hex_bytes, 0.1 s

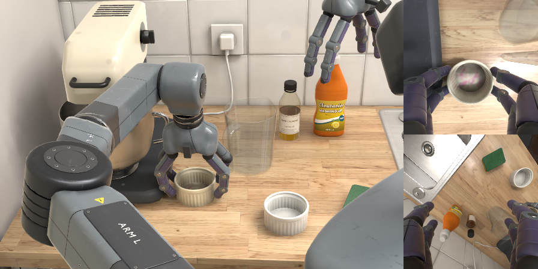R 280 517 1160, 0 100 0, -77 0 -64, 151, tips 22 -87 176, 22 87 176, -22 87 176, -22 -87 176. L -48 740 1044, 2 98 17, 99 0 -13, 79, tips 22 49 176, 22 -50 176, -22 -49 176, -22 50 176. Camera 774, -2 51 86, 100 5 0

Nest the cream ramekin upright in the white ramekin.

80080080080080080000080080080080080080080080080080080080080080080080080080088F8007DF8008007F480080081D8008007E2800
